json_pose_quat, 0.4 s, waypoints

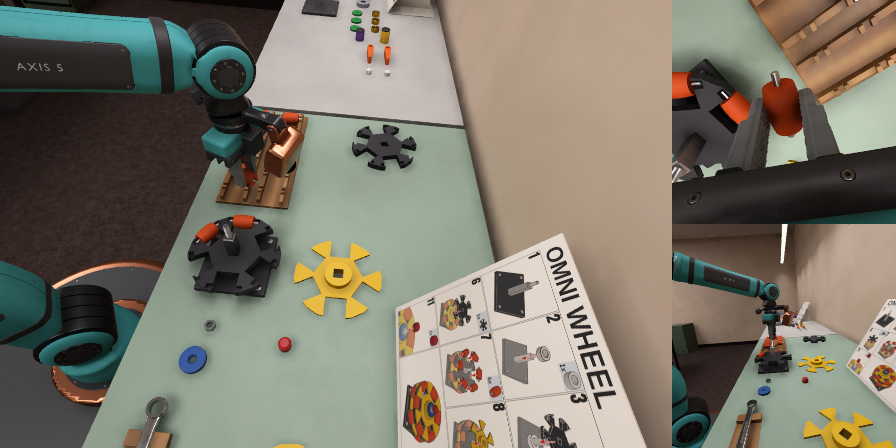R 431 207 110, 0 1 -100, 43 90 1, 26. Camera 590 -260 581, 3 60 -80, 100 2 5
{"arm": {"position": [0.431, 0.207, 0.110], "rotation": [0.000, -0.222, -0.975, -0.006], "gripper": 0.026}}

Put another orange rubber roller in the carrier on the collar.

{"arm": {"position": [0.373, 0.069, 0.114], "rotation": [0.001, -0.476, -0.879, -0.003], "gripper": 0.000}}
